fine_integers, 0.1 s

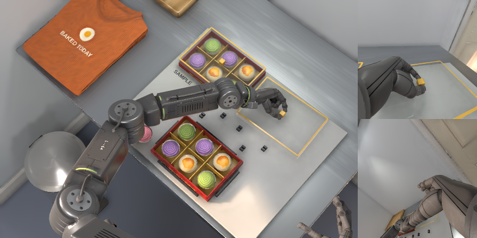R 518 -109 1135, 2 100 -3, 100 -2 5, 81, tips 13 -10 103, 18 89 104, 3 90 105, -11 90 102, -24 88 86. L 710 210 851, 19 -70 -69, -97 -26 0, 7, tips 13 -26 104, 13 -53 105, 5 -36 62, -8 -34 55, -17 -33 50. Camera 155 -202 2333, 18 35 -92, 82 -57 -5
51810,-10909,113518,-12270,-12544,-12448,8060,1253,-1034,10329,1775,8898,10428,330,8962,10528,-1055,8989,10218,-2363,8785,8576,71005,21005,85061,19999,-15361,8551,662,1295,-2560,10425,1311,-5332,10517,524,-3632,6227,-833,-3381,5545,-1747,-3311,4964

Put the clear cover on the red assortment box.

51828,-10899,113509,-12264,-12545,-12452,8060,1252,-1034,10329,1776,8898,10428,330,8961,10529,-1056,8989,10218,-2364,8785,8576,71004,21008,85059,19999,-15358,8550,0,1297,-3477,10153,1379,-4352,10251,524,-3632,5928,-833,-3381,5245,-1747,-3311,4764
